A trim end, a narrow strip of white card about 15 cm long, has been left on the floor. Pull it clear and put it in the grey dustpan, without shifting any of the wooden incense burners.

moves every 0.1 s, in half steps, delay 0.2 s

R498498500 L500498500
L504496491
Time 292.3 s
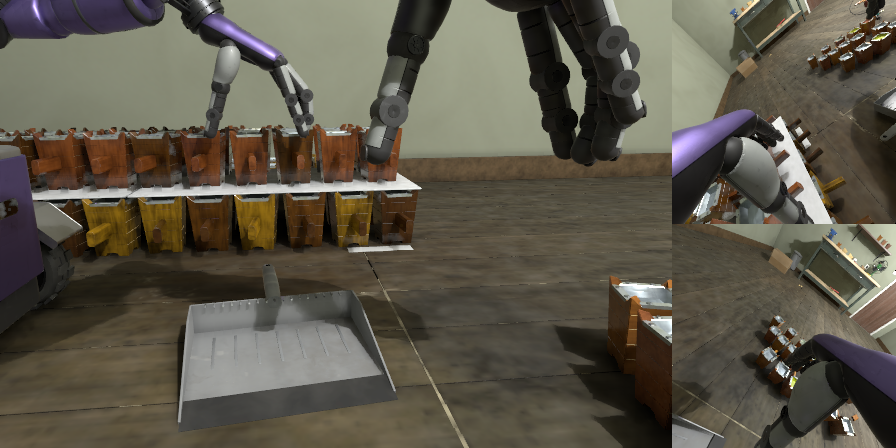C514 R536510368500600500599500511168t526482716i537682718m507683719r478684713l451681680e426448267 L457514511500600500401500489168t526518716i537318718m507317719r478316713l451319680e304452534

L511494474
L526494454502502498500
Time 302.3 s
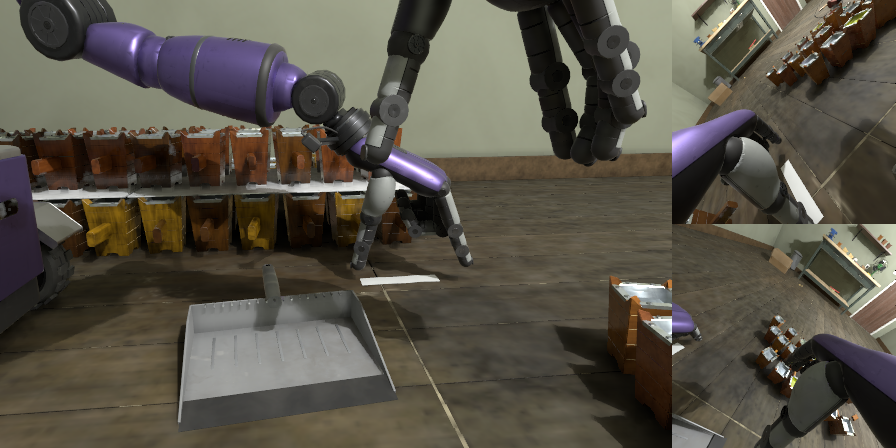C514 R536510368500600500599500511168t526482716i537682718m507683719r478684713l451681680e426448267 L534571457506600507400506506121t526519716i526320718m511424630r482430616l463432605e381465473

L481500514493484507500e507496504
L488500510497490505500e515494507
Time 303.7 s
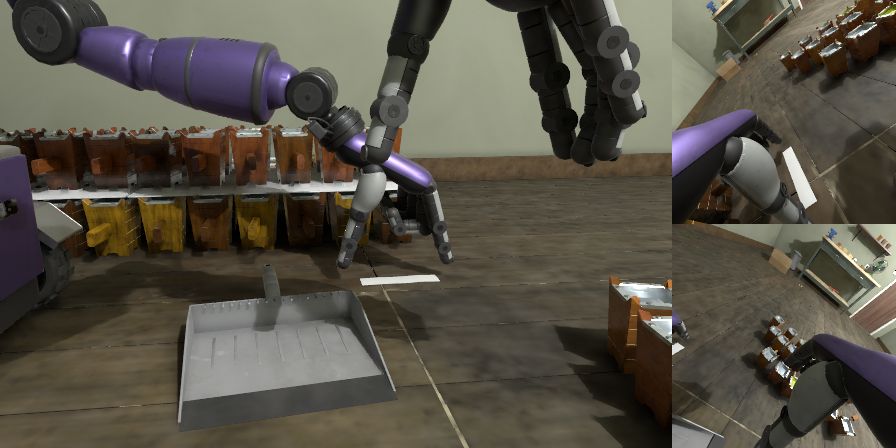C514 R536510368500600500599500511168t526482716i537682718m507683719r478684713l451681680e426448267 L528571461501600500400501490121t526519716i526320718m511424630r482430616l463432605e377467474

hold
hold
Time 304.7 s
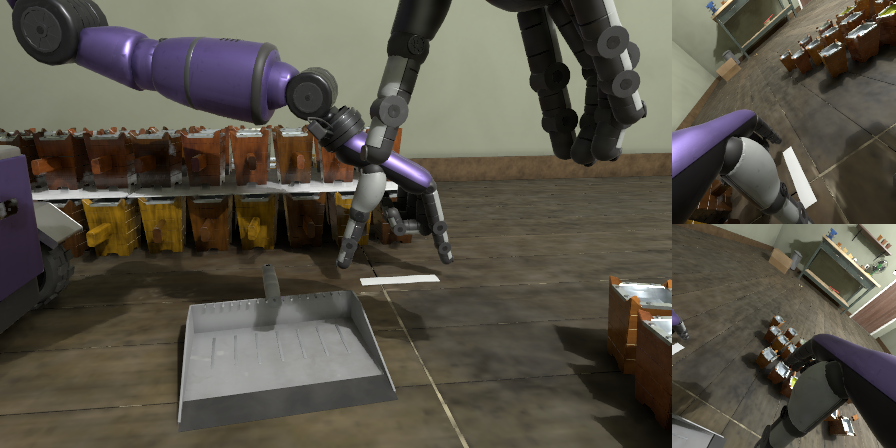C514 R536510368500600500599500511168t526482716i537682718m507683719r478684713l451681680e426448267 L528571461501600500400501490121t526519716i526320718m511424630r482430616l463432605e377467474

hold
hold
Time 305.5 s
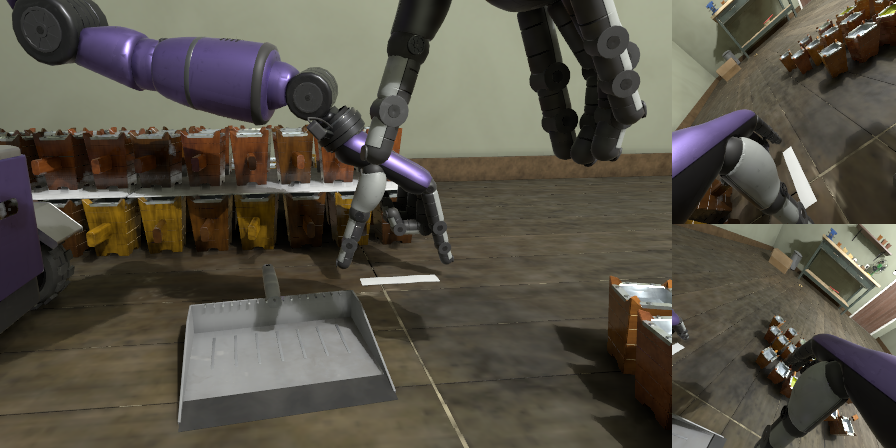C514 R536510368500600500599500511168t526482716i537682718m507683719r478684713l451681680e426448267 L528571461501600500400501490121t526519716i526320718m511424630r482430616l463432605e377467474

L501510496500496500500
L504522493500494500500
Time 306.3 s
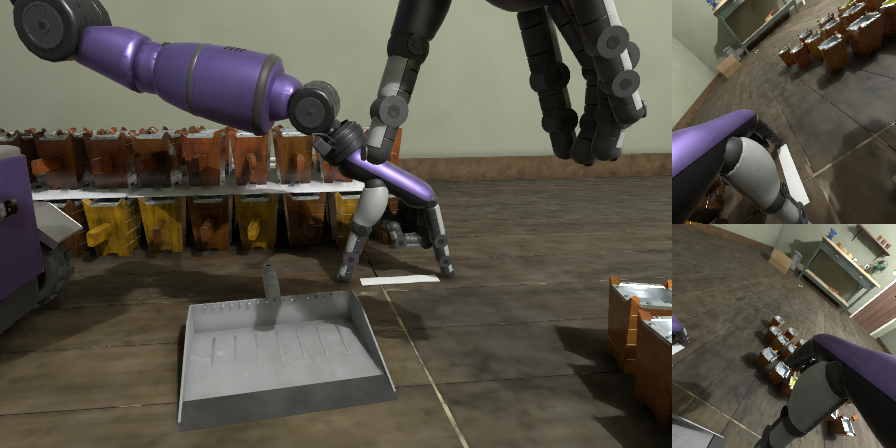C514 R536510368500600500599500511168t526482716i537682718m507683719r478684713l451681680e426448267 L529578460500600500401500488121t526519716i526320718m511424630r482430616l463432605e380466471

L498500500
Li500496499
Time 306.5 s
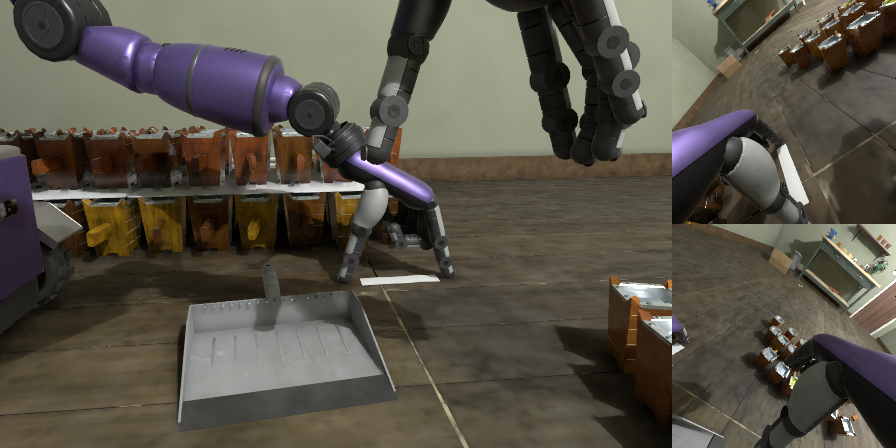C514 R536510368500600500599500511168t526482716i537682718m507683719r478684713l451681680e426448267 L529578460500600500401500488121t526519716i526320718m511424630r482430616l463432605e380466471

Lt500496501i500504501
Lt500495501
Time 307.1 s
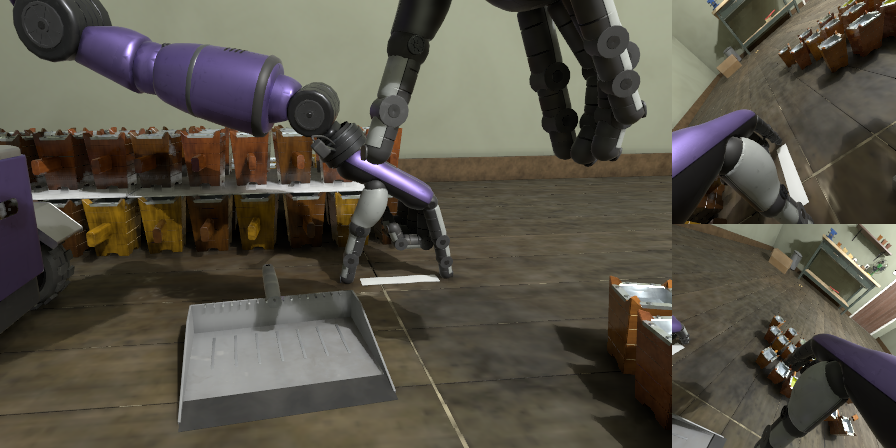C514 R536510368500600500599500511168t526482716i537682718m507683719r478684713l451681680e426448267 L529578460500600500401500488114t526514717i526323719m511424630r482430616l463432605e380466471

Lt500493500i500506500
Li500507500
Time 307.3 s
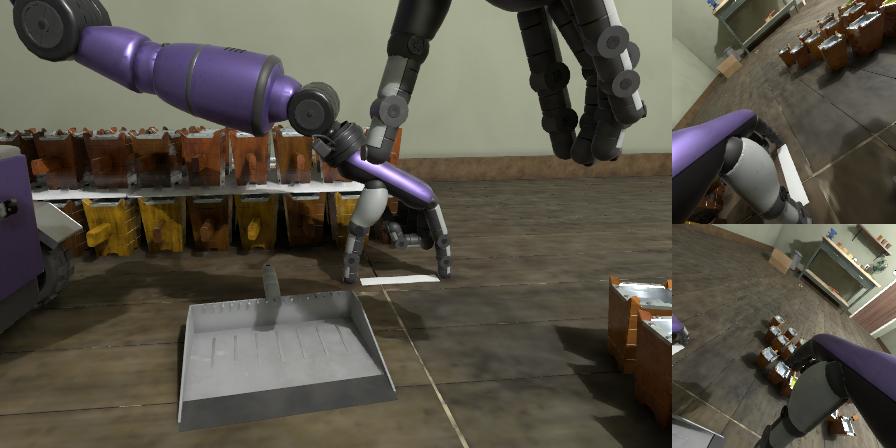C514 R536510368500600500599500511168t526482716i537682718m507683719r478684713l451681680e426448267 L529578460500600500401500488108t526510717i526328719m511424630r482430616l463432605e380466471

Lt500491501i500508501
Lt500491501i500508501
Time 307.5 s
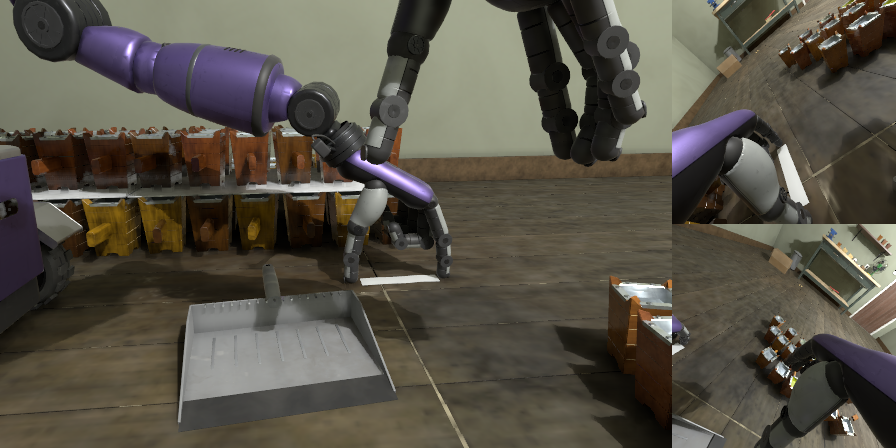C514 R536510368500600500599500511168t526482716i537682718m507683719r478684713l451681680e426448267 L529578460500600500401500488104t526507717i526330719m511424630r482430616l463432605e380466471

Lt500491501i500508501
Lt500492501
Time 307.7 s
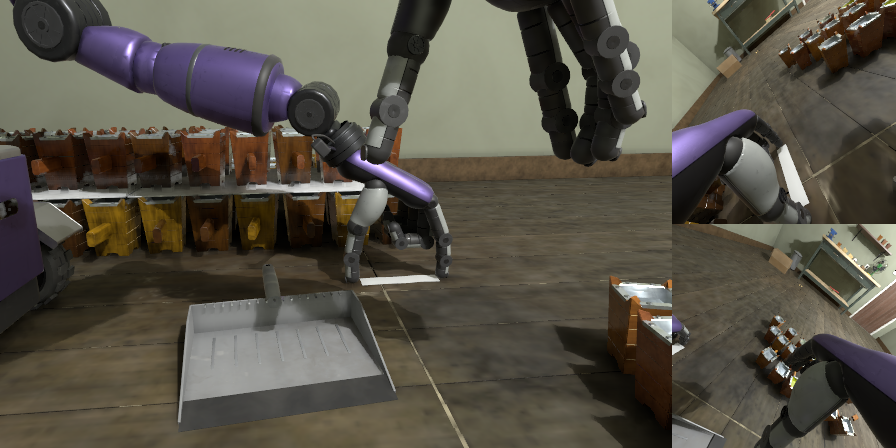C514 R536510368500600500599500511168t526482716i537682718m507683719r478684713l451681680e426448267 L529578460500600500401500488101t526505717i526333719m511424630r482430616l463432605e380466471

Lt500493500i500506500
Lt500493500i500506500
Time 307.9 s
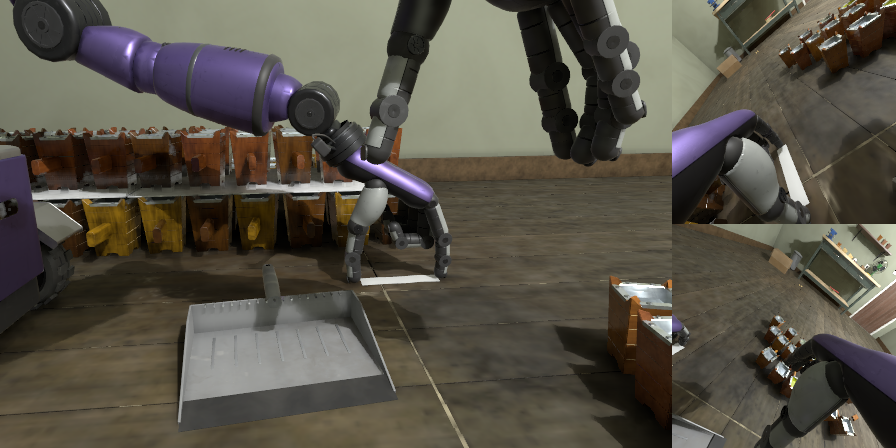C514 R536510368500600500599500511168t526482716i537682718m507683719r478684713l451681680e426448267 L529578460500600500401500488096t526502717i526336719m511424630r482430616l463432605e380466471

Lt500493500i500506500
Lt500492501i500507501
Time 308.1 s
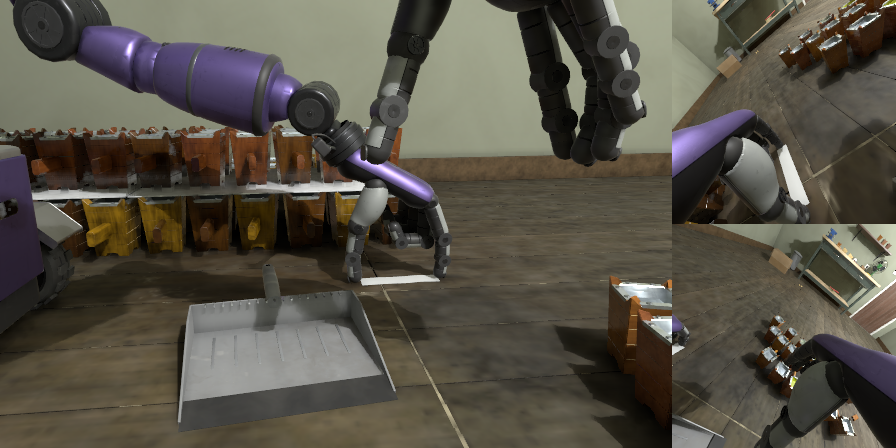C514 R536510368500600500599500511168t526482716i537682718m507683719r478684713l451681680e426448267 L529578460500600500401500488093t526500717i526338719m511424630r482430616l463432605e380466471

Lt501491501i501507501
Li501507501
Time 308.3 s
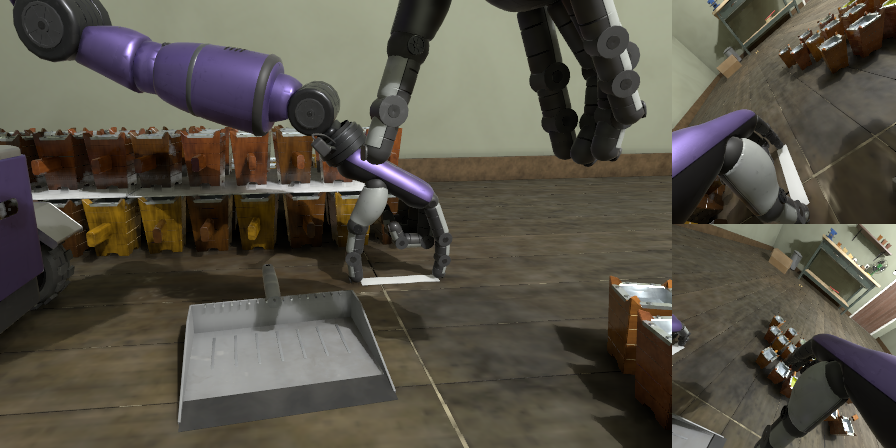C514 R536510368500600500599500511168t526482716i537682718m507683719r478684713l451681680e426448267 L529578460500600500401500488091t526499717i526339719m511424630r482430616l463432605e380466471

hold
Li500505500
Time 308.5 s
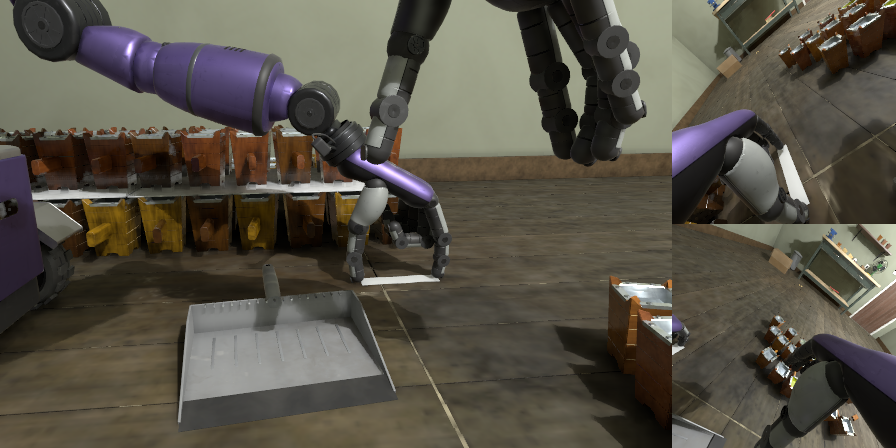C514 R536510368500600500599500511168t526482716i537682718m507683719r478684713l451681680e426448267 L529577460500600500401500488088t526496717i526341719m511424630r482430616l463432605e380466471

Lt500494500
Li500505500
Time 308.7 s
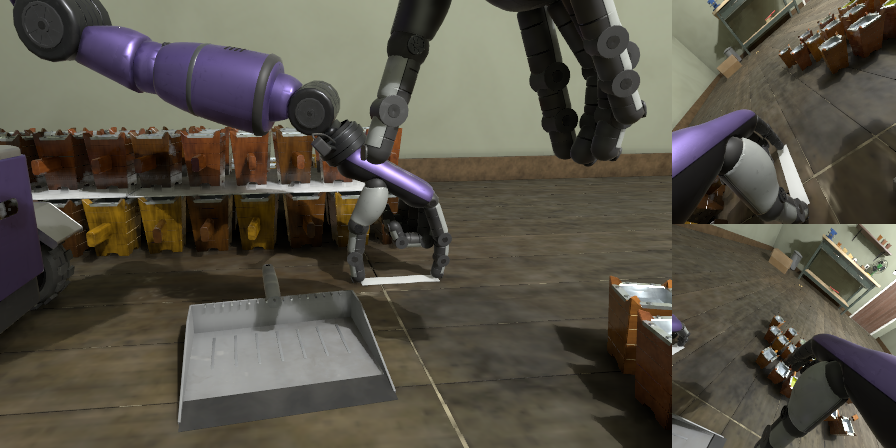C514 R536510368500600500599500511168t526482716i537682718m507683719r478684713l451681680e426448267 L529577460500600500401501488086t526495717i526342719m511424630r482430616l463432605e380466471

Lt500494500i500506500
Lt500493500
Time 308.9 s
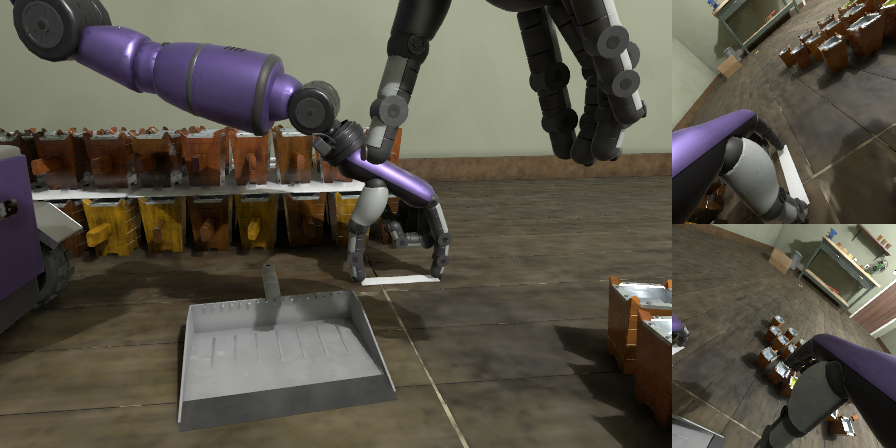C514 R536510368500600500599500511168t526482716i537682718m507683719r478684713l451681680e426448267 L529577460500600500401500488085t526494717i526344719m511424630r482430616l463432605e380466471

Li500506500
Lt500493500i500507500
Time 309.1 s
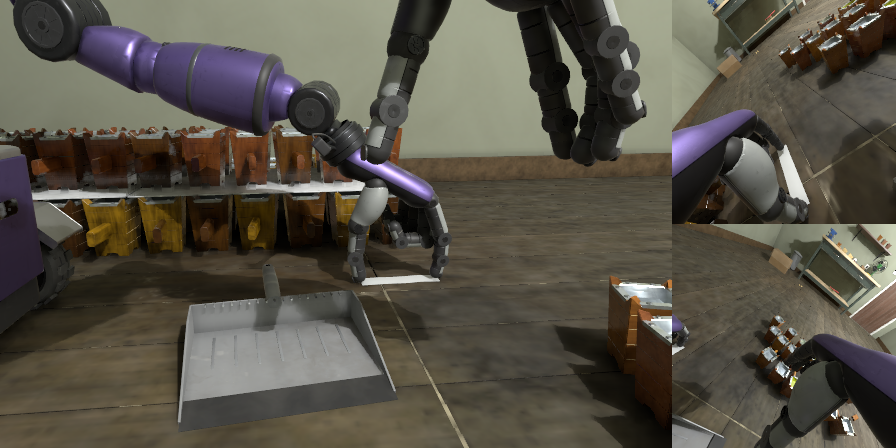C514 R536510368500600500599500511168t526482716i537682718m507683719r478684713l451681680e426448267 L529577460500600500401500488083t526494717i526345719m511424630r482430616l463432605e380466471

Lt501493501
Lt501493501i501507501
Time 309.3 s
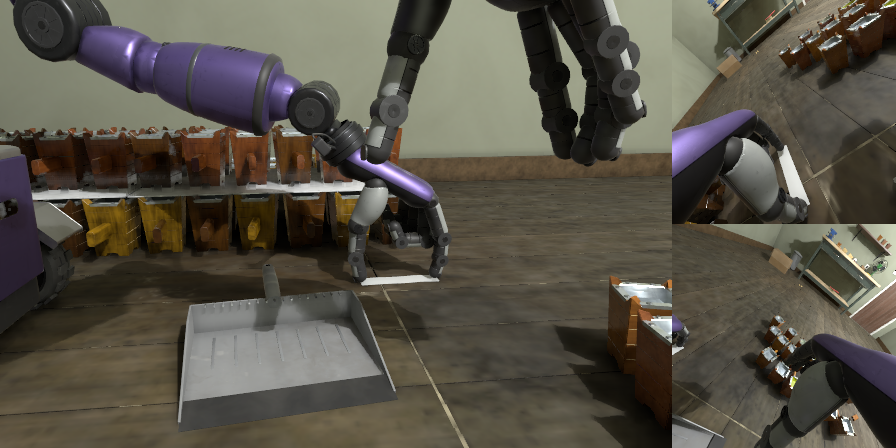C514 R536510368500600500599500511168t526482716i537682718m507683719r478684713l451681680e426448267 L529577460500600500401500488081t526492717i526346719m511424630r482430616l463432605e380466471

Li501507501
hold
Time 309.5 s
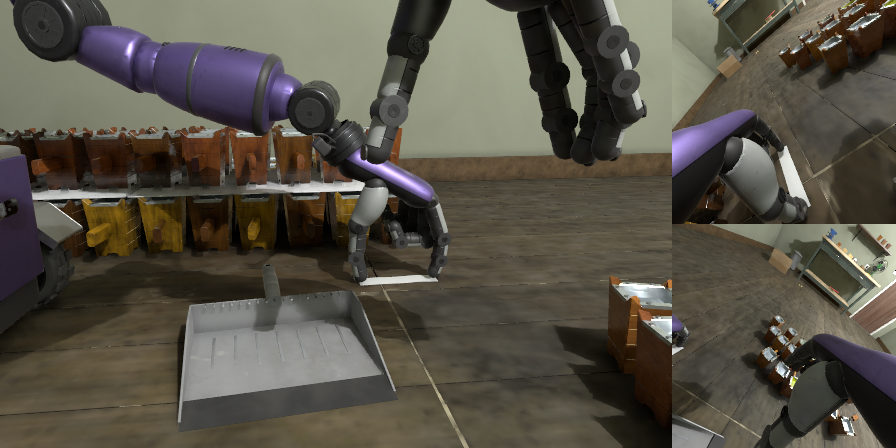C514 R536510368500600500599500511168t526482716i537682718m507683719r478684713l451681680e426448267 L529577460500600500401500488078t526491717i525349719m511424630r482430616l463432605e380466471

Lt500495500
hold
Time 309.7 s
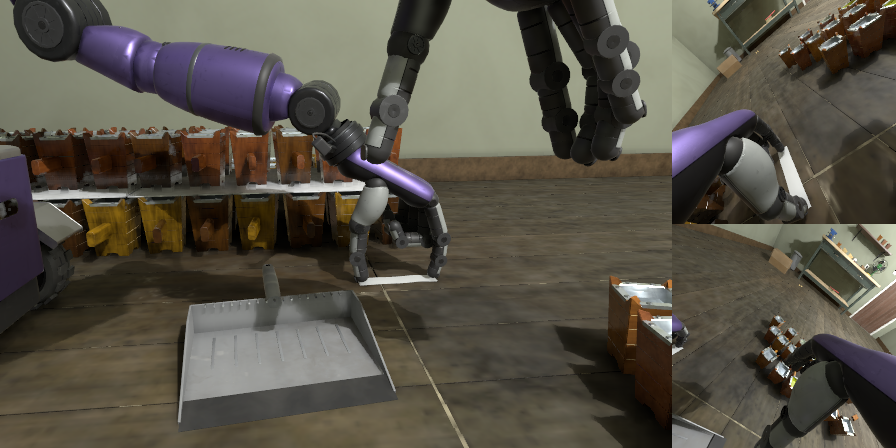C514 R536510368500600500599500511168t526482716i537682718m507683719r478684713l451681680e426448267 L529577460500600500401500488076t526489718i526350719m511424630r482430616l463432605e380466471

hold
Lt500495500
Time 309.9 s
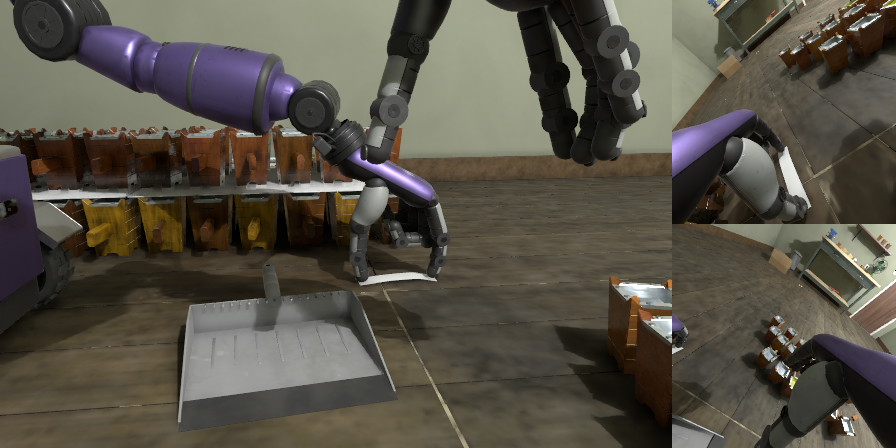C514 R536510368500600500599500511168t526482716i537682718m507683719r478684713l451681680e426448267 L529577460501600500401501488076t526489718i526351720m511424630r482430616l463432605e380466471

Lt500495500i501500500
hold
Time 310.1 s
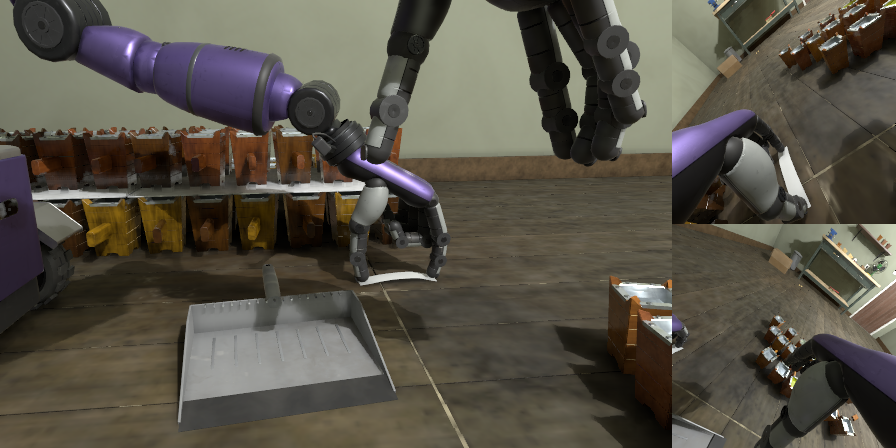C514 R536510368500600500599500511168t526482716i537682718m507683719r478684713l451681680e426448267 L529577460501600500401501488075t526489718i526351720m511424630r482430616l463432605e380466471

Lt500494500
hold
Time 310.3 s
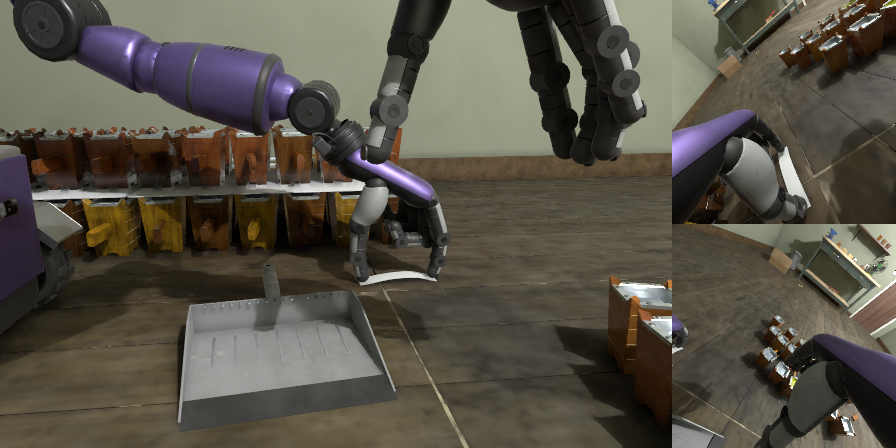C514 R536510368500600500599500511168t526482716i537682718m507683719r478684713l451681680e426448267 L529577460501600500401501488075t526488718i526351719m511424630r482430616l463432605e380466471

hold
Lt500493500i500506500m500500499r500500499l500500499
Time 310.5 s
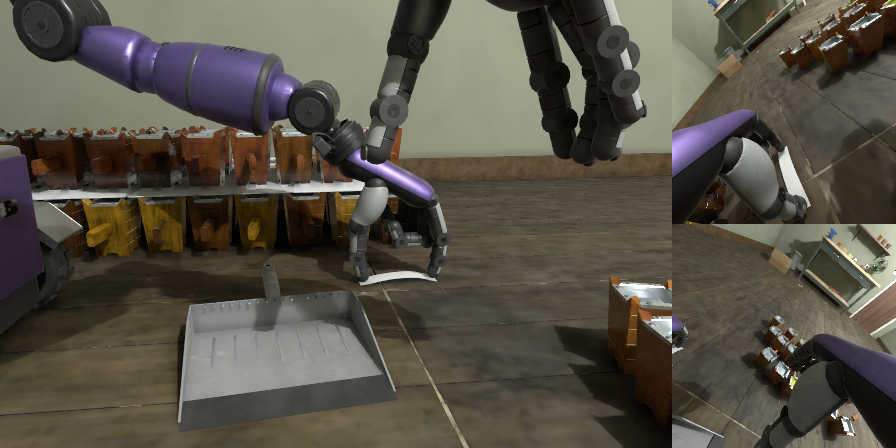C514 R536510368500600500599500511168t526482716i537682718m507683719r478684713l451681680e426448267 L529577460500600500401500488074t526488718i526350719m511424630r482430616l463432605e380466471

Lt501480499i501520499m500500495r500499495l501499496
Lt502467498i502532498m500501494r500500495l501499495
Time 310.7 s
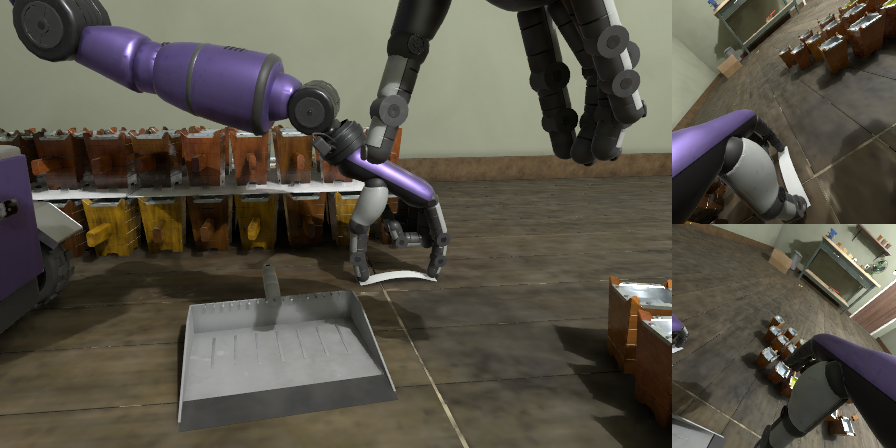C514 R536510368500600500599500511168t526482716i537682718m507683719r478684713l451681680e426448267 L529577460500600500401500488074t526487718i526350719m511424630r482430616l463432605e380466471

Lt502463496i503535496m500501494r500500495l502499495
Lt502465495i503531495m500500494r500499495l501499496
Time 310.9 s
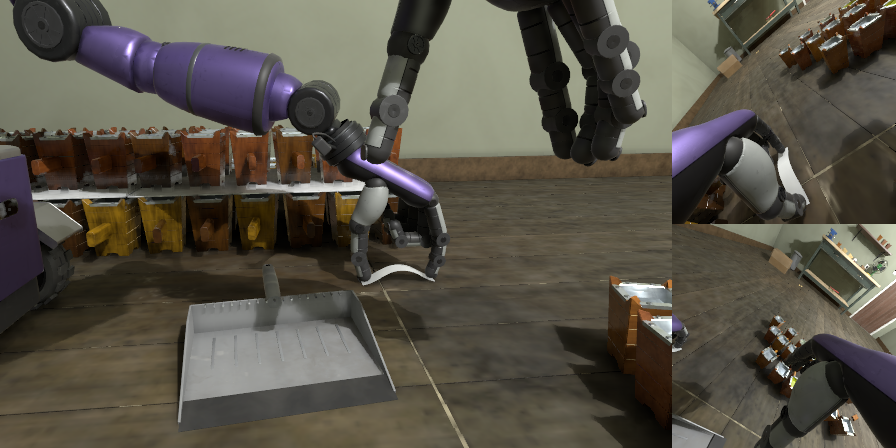C514 R536510368500600500599500511168t526482716i537682718m507683719r478684713l451681680e426448267 L529577460500600500401500488061t526479717i526360719m511424627r482429613l463431602e380466471

Lt502471494i502524494m500500494r500499495l501499496
Lt501478496i501518496m500500494r500499495l501499496
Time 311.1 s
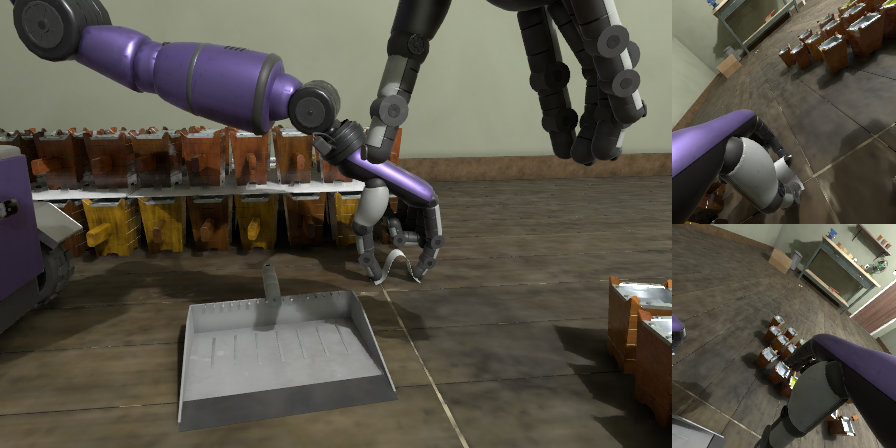C514 R536510368500600500599500511168t526482716i537682718m507683719r478684713l451681680e426448267 L529578460500600500401500488027t527457715i529384717m511425624r483430610l463431599e380466471

Lt501484497i501514497m500500495r500499495l500499496
Lt500488498i501511498m500500495r500499495l500499496
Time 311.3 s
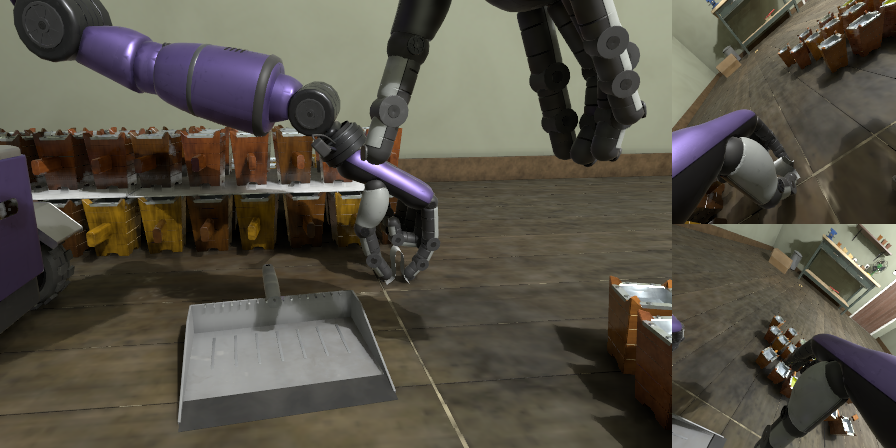C514 R536510368500600500599500511168t526482716i537682718m507683719r478684713l451681680e426448267 L529578460500600500401500488001t529439712i530398713m511425619r483429607l463430597e380466471

L500496500t500489498i501511498m500499495r500499495l500499496
L500488500t500488497i501512497r499499496l500499496
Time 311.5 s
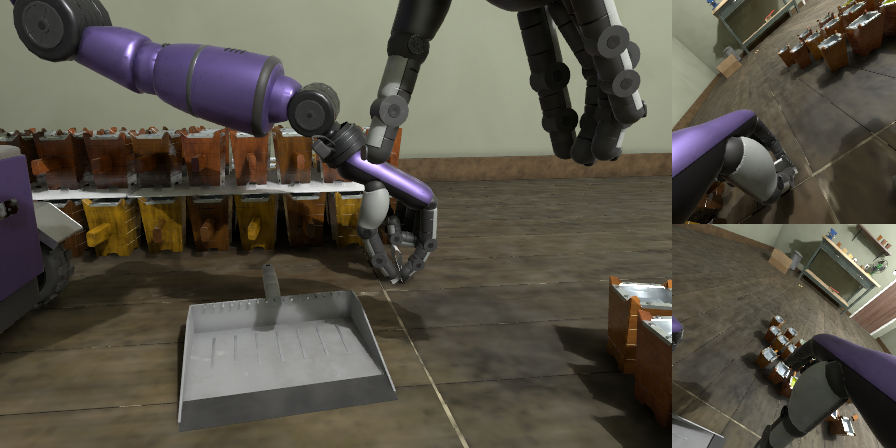C514 R536510368500600500599500511168t526482716i537682718m507683719r478684713l451681680e426448267 L529578460500600500401500488000t529431711i530405712m511425616r483429604l463429594e380466471

L498478500t501486496i502514496m500498497r499498497l500499497
L498464502t501483495i502516495m500497498l500498498
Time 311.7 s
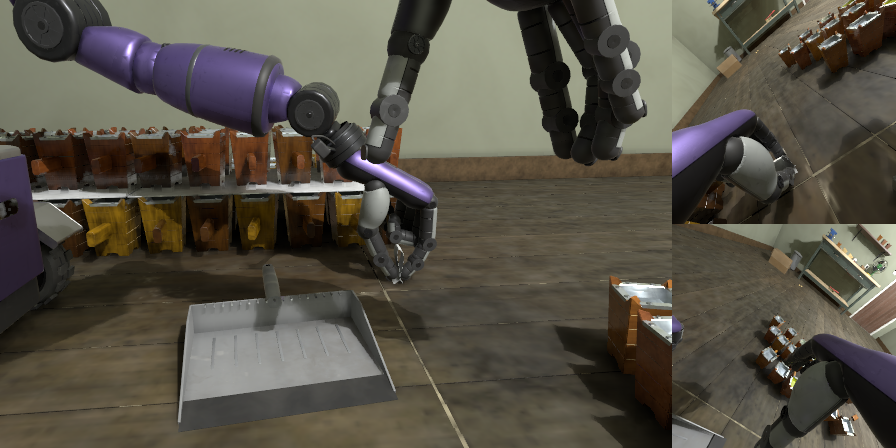C514 R536510368500600500599500511168t526482716i537682718m507683719r478684713l451681680e426448267 L529578460500600500401501488000t529431712i530405714m512424612r483428601l462429591e380466471

L500450500i503517495r500497499l500499499e503494523
L502436500t501481494i503519494r500497499e509488547
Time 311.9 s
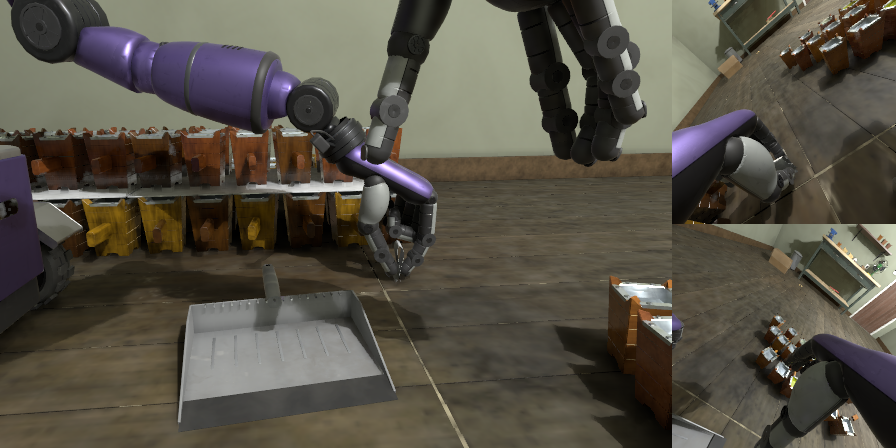C514 R536510368500600500599500511168t526482716i537682718m507683719r478684713l451681680e426448267 L529575460501600500401501488000t528430713i530405714m512423611r482427599l462428590e379466471

L502432500t501480493i503520493e516482562
L500446500t501478493i503521492r499499499e523478560
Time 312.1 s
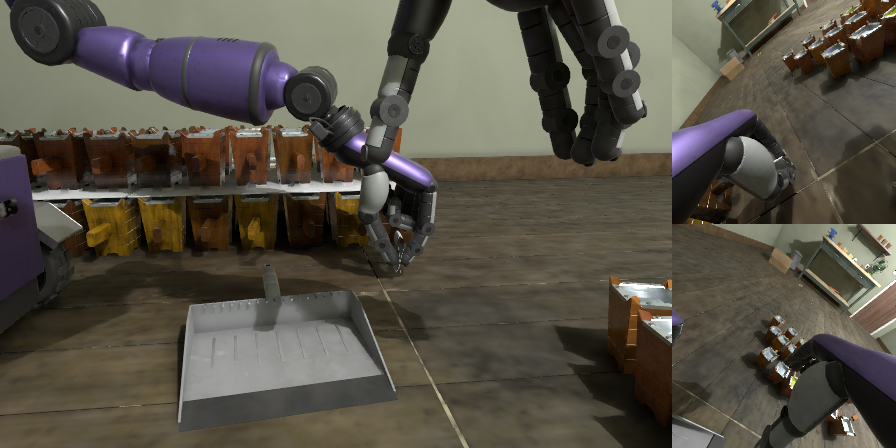C514 R536510368500600500599500511168t526482716i537682718m507683719r478684713l451681680e426448267 L529569460502600501401502487000t528431713i529406715m512421610r483426598l461427589e377467473

L500466500e527476548
L500484500t502477492i504522492e527482528
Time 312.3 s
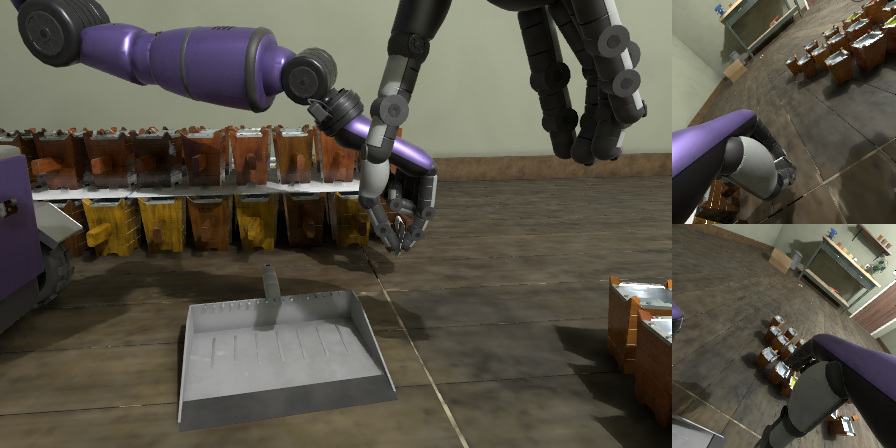C514 R536510368500600500599500511168t526482716i537682718m507683719r478684713l451681680e426448267 L529562460503600502401503487000t528431714i529406716m512421610r483424598l461427589e376467480

Lt502477491i504523491e523488509
Lt502476491
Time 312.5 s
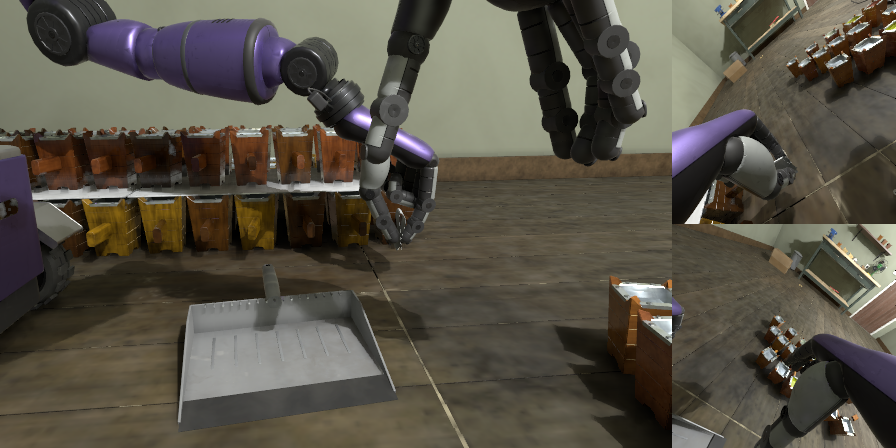C514 R536510368500600500599500511168t526482716i537682718m507683719r478684713l451681680e426448267 L529559460502600502401502487000t528431715i529406716m512421610r482425598l461427589e376465485

Lt502475491i504523491
L500496502498500500500
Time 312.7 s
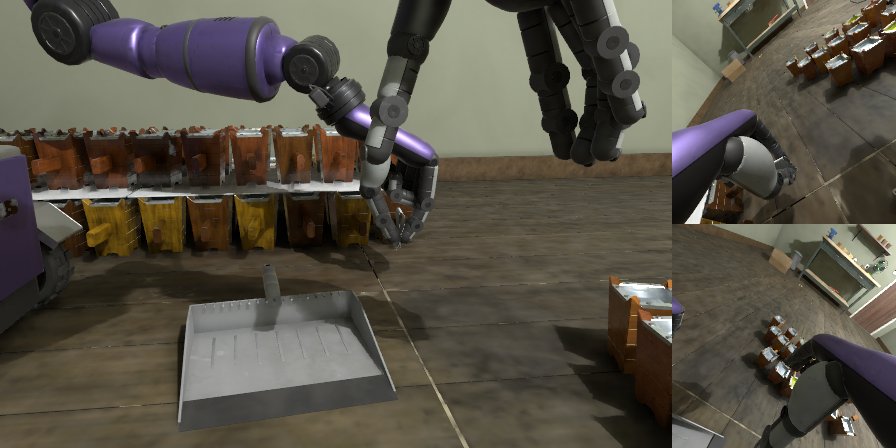C514 R536510368500600500599500511168t526482716i537682718m507683719r478684713l451681680e426448267 L529559460501600501401501487000t528431715i529406716m512421610r482425598l461427589e377464487

Li504524491
L493496494500500500500t502474490i504525490
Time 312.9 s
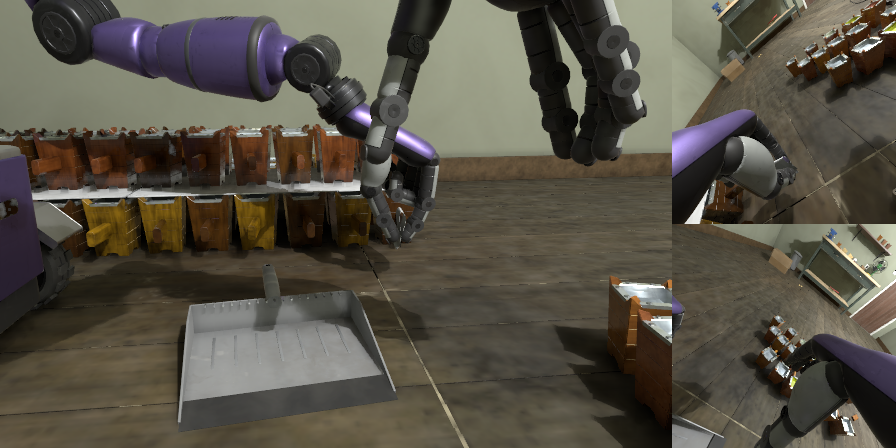C514 R536510368500600500599500511168t526482716i537682718m507683719r478684713l451681680e426448267 L529559460501600501401501488000t528431715i529406717m512421610r482425598l461427589e378464487

L486488481504500501500t502473490e507498493
L475478462508500502500e507494504
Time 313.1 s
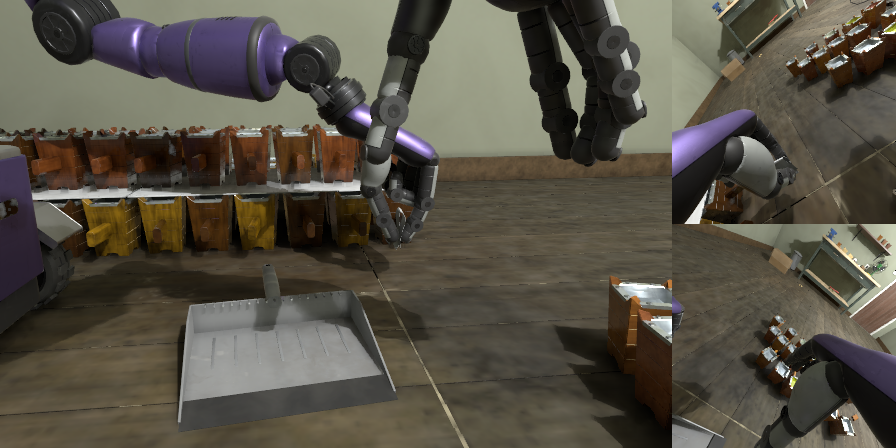C514 R536510368500600500599500511168t526482716i537682718m507683719r478684713l451681680e426448267 L529559460501600500401501488000t528432715i529407717m512421610r482425598l461427589e378464487

L464472446511502504500e505498495
L453474429515504507500i505525489e502506472
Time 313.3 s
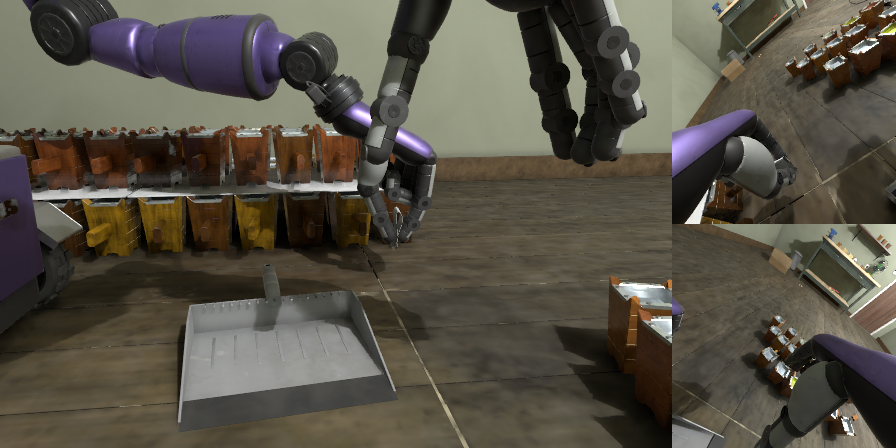C514 R536510368500600500599500511168t526482716i537682718m507683719r478684713l451681680e426448267 L527558458501600502401501487000t528432716i529407717m512421610r482425598l461427589e377465487

L444480415518504510500e502512451
L439486408522504511500i505526489e506512438
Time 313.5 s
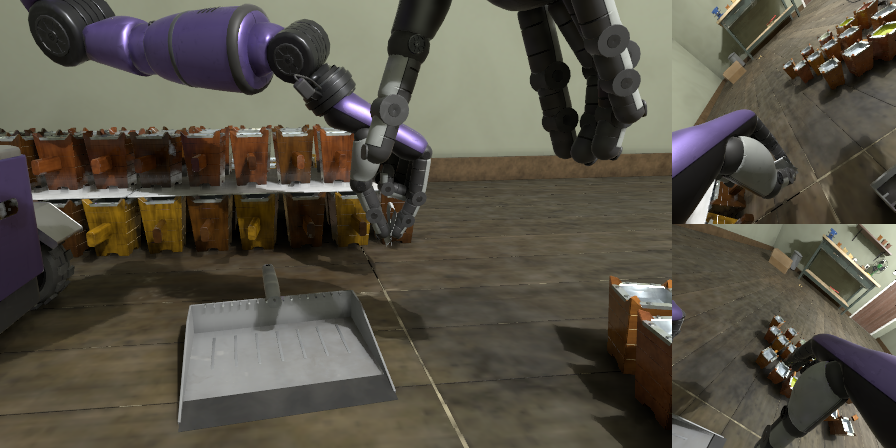C514 R536510368500600500599500511168t526482716i537682718m507683719r478684713l451681680e426447267 L523554452500600506401501488000t528431716i529407717m512421610r482425598l461427589e375465488

L440492406524504511500e512508431
L440498404524504513500e516504424
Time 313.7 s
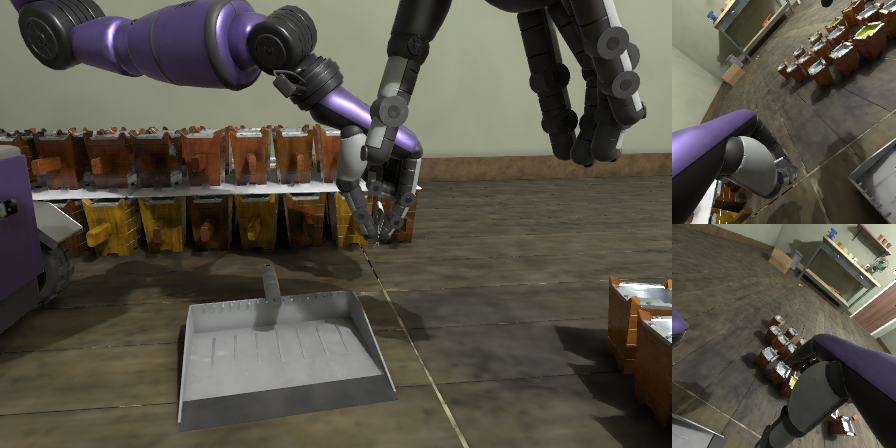C514 R536510368500600500599500511168t526482716i537682718m507683719r478684713l451681680e426448267 L516552444499599513401500489000t529431716i531407717m512421610r482425598l461427589e373467485

L438502404524504513500t501472489e518502420
L438500406524504513500e519500418
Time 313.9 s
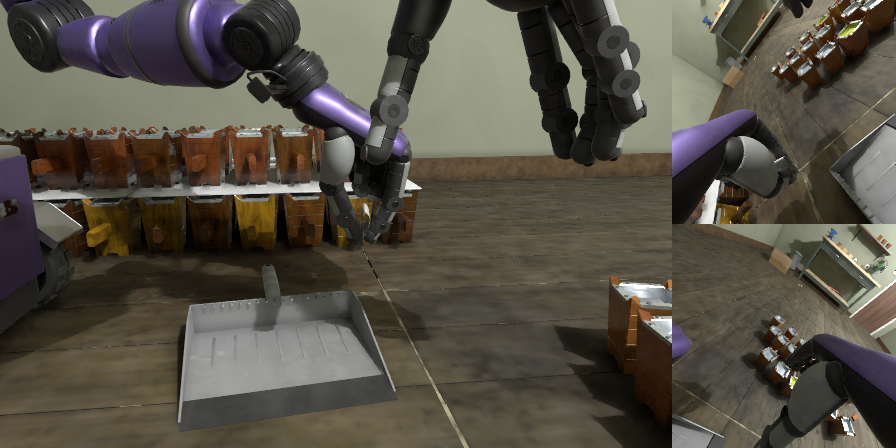C514 R536510368500600500599500511168t526482716i537682718m507683719r478684713l451681680e426448267 L509552434497598521401499490000t529431716i531407717m512421610r482425598l461427589e371468479

L438500406524504511500e520498414
L440500406524504511500e525492415
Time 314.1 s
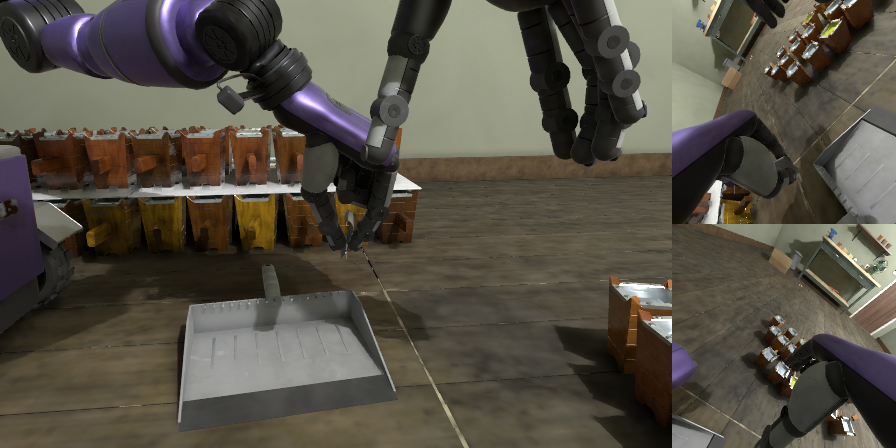C514 R536510368500600500599500511168t526482716i537682718m507683719r478684713l451681680e426448267 L502552425494595530401497490000t529431716i531407718m512421610r482425598l461427589e371469471

L438502404524504513500e546482434
L440508404524504513500e570470447
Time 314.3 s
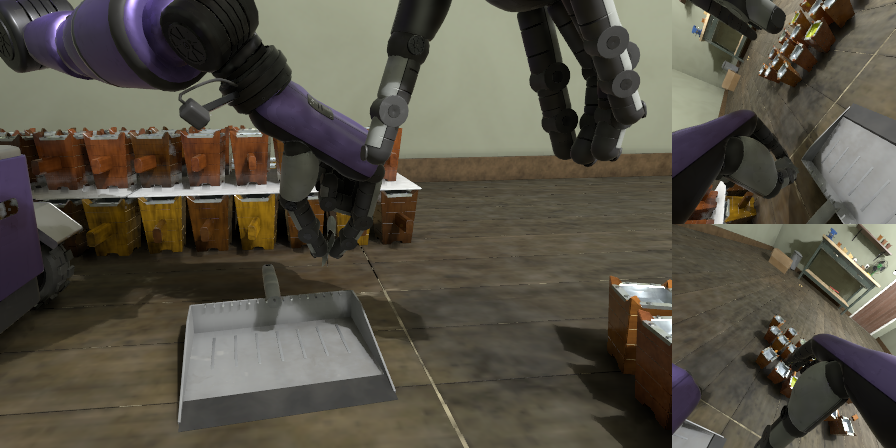C514 R536510368500600500599500511168t526482716i537682718m507683719r478684713l451681680e426448267 L495552416492592538401495491000t529431716i531407718m512421610r482425598l461427589e371470464

L441520408526504513500e581460441
L450542425524504513500e582452429
